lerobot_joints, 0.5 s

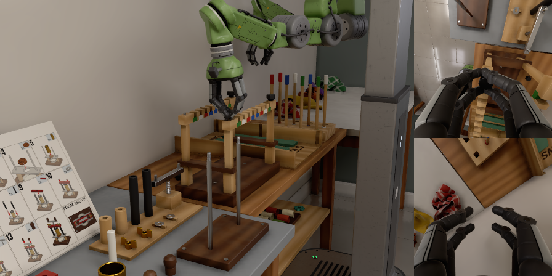R joints 21 -6 81 39 119 151 41, 504 -347 1038, 1 3 -100, 56 83 3, 33, tips 18 -25 146, 18 25 147, -18 24 146, -18 -25 147. L joints 74 -16 95 28 116 147 -129, 176 592 1020, -11 -7 -99, 99 10 -11, 0, tips 20 3 145, 18 -7 146, -18 -3 146, -18 7 147. Torso joints 787. Base. Camera -407 1739 1301, 48 -84 -26, -87 -49 -2
{"right_j1.pos": 20.7, "right_j2.pos": -5.9, "right_j3.pos": 80.9, "right_j4.pos": 39.3, "right_j5.pos": 119.3, "right_j6.pos": 151.4, "right_j7.pos": 41.4, "right_grip.pos": 26, "right_thumb_x.pos": 18.1, "right_thumb_y.pos": -24.6, "right_thumb_z.pos": 146.5, "right_index_x.pos": 18.4, "right_index_y.pos": 24.7, "right_index_z.pos": 146.8, "right_middle_x.pos": -18.4, "right_middle_y.pos": 24.2, "right_middle_z.pos": 146.5, "right_ring_x.pos": -18.4, "right_ring_y.pos": -24.6, "right_ring_z.pos": 146.9, "left_j1.pos": 73.7, "left_j2.pos": -16.0, "left_j3.pos": 95.4, "left_j4.pos": 27.6, "left_j5.pos": 115.6, "left_j6.pos": 146.9, "left_j7.pos": -128.5, "left_grip.pos": 0, "left_thumb_x.pos": 19.9, "left_thumb_y.pos": 2.7, "left_thumb_z.pos": 145.1, "left_index_x.pos": 18.4, "left_index_y.pos": -7.3, "left_index_z.pos": 145.7, "left_middle_x.pos": -18.4, "left_middle_y.pos": -2.6, "left_middle_z.pos": 146.0, "left_ring_x.pos": -18.4, "left_ring_y.pos": 7.4, "left_ring_z.pos": 146.5, "t1.pos": 787.0, "forward.pos": 0.0, "left.pos": 0.0, "turn_left.pos": 0.0}

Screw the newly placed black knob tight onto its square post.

{"right_j1.pos": 20.7, "right_j2.pos": -5.7, "right_j3.pos": 80.6, "right_j4.pos": 39.3, "right_j5.pos": 119.4, "right_j6.pos": 151.3, "right_j7.pos": 41.5, "right_grip.pos": 26, "right_thumb_x.pos": 18.1, "right_thumb_y.pos": -25.2, "right_thumb_z.pos": 146.5, "right_index_x.pos": 18.4, "right_index_y.pos": 24.9, "right_index_z.pos": 146.6, "right_middle_x.pos": -18.4, "right_middle_y.pos": 23.4, "right_middle_z.pos": 147.0, "right_ring_x.pos": -18.4, "right_ring_y.pos": -24.1, "right_ring_z.pos": 146.6, "left_j1.pos": 75.3, "left_j2.pos": -21.6, "left_j3.pos": 93.9, "left_j4.pos": 38.1, "left_j5.pos": 123.5, "left_j6.pos": 143.1, "left_j7.pos": -125.1, "left_grip.pos": 0, "left_thumb_x.pos": 18.6, "left_thumb_y.pos": -11.4, "left_thumb_z.pos": 137.1, "left_index_x.pos": 18.4, "left_index_y.pos": 16.5, "left_index_z.pos": 132.7, "left_middle_x.pos": -18.4, "left_middle_y.pos": 21.4, "left_middle_z.pos": 131.0, "left_ring_x.pos": -18.4, "left_ring_y.pos": -19.5, "left_ring_z.pos": 131.6, "t1.pos": 787.1, "forward.pos": -0.1, "left.pos": 0.0, "turn_left.pos": 0.0}
